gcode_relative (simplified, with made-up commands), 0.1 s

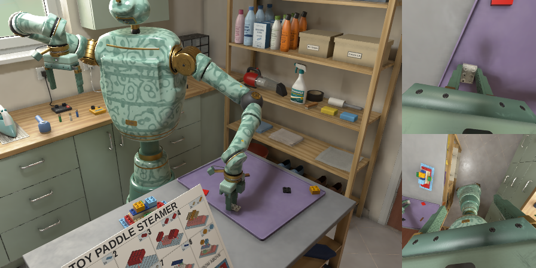R 403 -84 446, 0 0 -100, 0 -100 0, 110. L 322 520 20, 0 -1 -100, -97 24 0, 31. Base. Camera 1313 772 838, -83 -31 -45, -35 94 -1

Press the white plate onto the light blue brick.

T2 G91 G1 X0.2 Y0.1 Z10.3 A0.0 B0.0 C0.0 S20.6
